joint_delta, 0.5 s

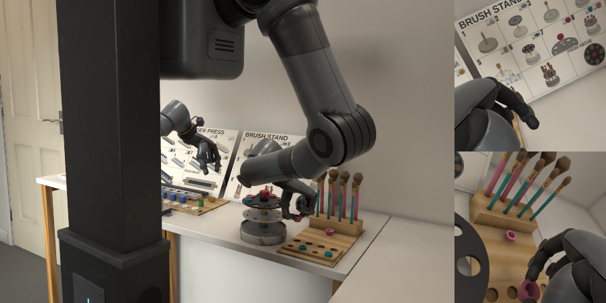R joints 2 33 -64 101 -23 -80 107, 394 -136 887, 4 -1 -100, 83 -55 4, 9, tips 17 28 107, 25 63 109, 6 44 66, -13 42 59. L joints 15 77 -73 121 -10 -38 111, 417 209 975, 0 -26 -97, -99 -10 2, 20, tips 17 -21 123, 26 -71 124, 6 -44 75, -13 -40 67. Torso joints 886. Base. Camera -528 -605 1250, 77 61 -17, 62 -78 1

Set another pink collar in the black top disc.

R499401466546463331505491t501502499i500496498m500500500r500500500 L500500500500500501500500t500501500i500501500m500500499r500500500 B500500500
